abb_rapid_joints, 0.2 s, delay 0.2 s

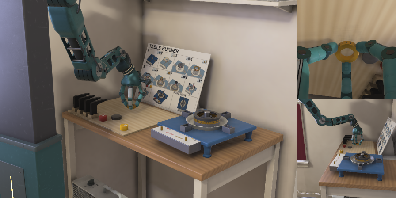R joints -13 25 72 -28 -69 -132, 572 64 65, 0 1 -100, -85 52 0, 35, tips 0 -26 152, 24 14 152, -22 13 152. Torso joints 834. Base. Camera -923 -949 646, 81 50 -29, 52 -85 0
MoveAbsJ [-12.7,25.4,72.3,-28.0,-69.0,-132.4], vmax, fine, tool0;
g_MoveTo 35.5;
Set_thumb [0.0,-25.7,151.7];
Set_index [23.6,13.6,151.6];
Set_middle [-21.9,12.6,151.9];
Set_torso [834.0];
Set_base [0.0,0.0,0.0];

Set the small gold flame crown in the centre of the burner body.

MoveAbsJ [-1.5,24.0,81.6,-27.5,-76.5,-135.6], vmax, fine, tool0;
g_MoveTo 20.5;
Set_thumb [0.0,-15.7,147.9];
Set_index [11.9,6.8,146.4];
Set_middle [-9.0,5.0,145.8];
Set_base [-0.1,0.0,0.0];
